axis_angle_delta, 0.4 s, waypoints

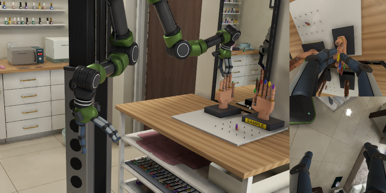R 142 -371 142, 50 0 -87, 87 0 50, 126, tips 0 -75 146, 12 74 147, -12 74 147. L 394 616 245, 14 -14 -98, -68 70 -20, 6, tips 0 13 145, 12 -10 146, -12 -12 146. Base. Camera 708 -1375 637, -36 89 -27, 92 38 4

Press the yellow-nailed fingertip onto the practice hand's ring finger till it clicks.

right position: 0.0 0.0 0.0
left position: 0.0 -0.1 -0.4; gripper: 0.0; thumb: 0.0 -1.0 -0.4; index: 0.0 0.9 -0.4; middle: 0.0 0.9 -0.3
base: 0.0 0.0 0.0
